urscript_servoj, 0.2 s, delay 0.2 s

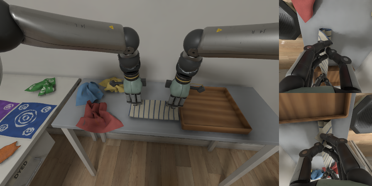R joints 119 22 -121 92 -63 23 -18, 593 -107 102, 9 8 -99, -100 2 -9, 0, tips 0 -7 145, 23 -6 144, 0 9 149, -23 -3 144. L joints 120 15 -121 90 -61 25 -16, 593 64 105, 9 -8 -99, 100 -1 9, 0, tips 0 7 145, 23 6 144, 0 -8 149, -23 2 145. Torso joints 615. Base. Camera 140 7 550, 75 7 -66, 9 -100 0
servoj([2.0819, 0.3777, -2.1111, 1.6126, -1.0946, 0.4007, -0.3124]) # right
rq_move(255) # right
set_thumb([0.000, -0.007, 0.145]) # right
set_index([0.023, -0.006, 0.144]) # right
set_middle([0.000, 0.009, 0.149]) # right
set_ring([-0.023, -0.003, 0.144]) # right
servoj([2.0894, 0.2674, -2.1180, 1.5643, -1.0631, 0.4353, -0.2774]) # left
rq_move(255) # left
set_thumb([0.000, 0.007, 0.145]) # left
set_index([0.023, 0.006, 0.144]) # left
set_middle([0.000, -0.008, 0.149]) # left
set_ring([-0.023, 0.002, 0.145]) # left
set_torso([0.615])
set_base([0.000, 0.000, 0.0000])

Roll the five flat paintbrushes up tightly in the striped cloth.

servoj([2.0799, 0.3436, -2.1221, 1.5349, -1.1147, 0.4685, -0.3607]) # right
set_thumb([0.000, 0.004, 0.139]) # right
set_middle([0.000, -0.004, 0.144]) # right
servoj([2.0874, 0.2421, -2.1281, 1.4920, -1.0802, 0.5033, -0.3198]) # left
set_thumb([0.000, -0.005, 0.139]) # left
set_index([0.023, 0.005, 0.144]) # left
set_middle([0.000, 0.005, 0.144]) # left
set_ring([-0.023, 0.002, 0.144]) # left
